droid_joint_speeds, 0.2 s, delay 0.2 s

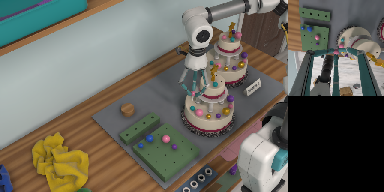R joints 137 35 -114 110 -57 82 -3, 409 -66 257, 0 0 -100, -37 -93 0, 16, tips 0 -13 200, 14 8 199, -12 7 200. Torso joints 313. Camera -177 645 1158, 56 -44 -71, -65 -76 -4

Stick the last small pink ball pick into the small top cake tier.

[0.11, 0.22, -0.06, -0.04, -0.02, 0.17, -0.05, 1.00, 0.000, 0.000, 0.000, 0.000, 0.000, 0.000, 0.000, 0.000, 0.000, 0.001]
